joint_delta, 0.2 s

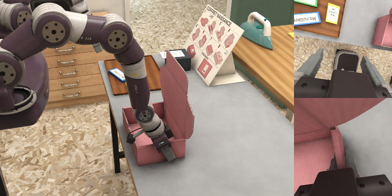R joints -5 58 35 77 9 -14 -5, 516 -159 823, 40 0 -92, 1 -100 0, 13. L joints 44 37 -7 136 -113 -23 73, 347 352 1039, 31 -19 -93, 0 -98 20, 94. Torso joints 827. Base. Camera 225 -1071 1632, 20 83 -52, 97 -24 -2

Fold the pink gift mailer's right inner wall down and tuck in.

R495502498500517495489491 L503505499494492497505500 B515535499
